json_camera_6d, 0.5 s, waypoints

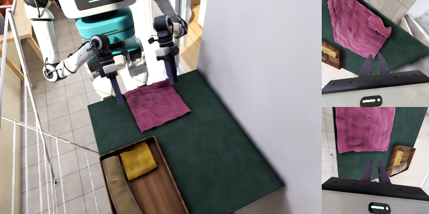R -181 -28 880, 26 91 33, 29 25 -92, 20. L 61 -126 936, 22 87 43, 51 -48 71, 22. Base. Camera 784, -3 -57 -82
{"right": {"position": [-0.181, -0.028, 0.880], "rotation": [0.922, -0.331, 0.199, 0.290, 0.251, -0.924], "gripper": 0.020}, "left": {"position": [0.061, -0.126, 0.936], "rotation": [-0.832, -0.065, 0.551, 0.510, -0.481, 0.713], "gripper": 0.022}, "base": [0.000, 0.000, 0.000]}

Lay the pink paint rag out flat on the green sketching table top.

{"right": {"position": [-0.126, 0.012, 0.881], "rotation": [0.916, -0.344, 0.206, 0.367, 0.512, -0.777], "gripper": 0.020}, "left": {"position": [0.082, -0.067, 0.926], "rotation": [-0.985, 0.147, 0.092, -0.007, -0.567, 0.824], "gripper": 0.022}, "base": [0.000, 0.000, 0.000]}
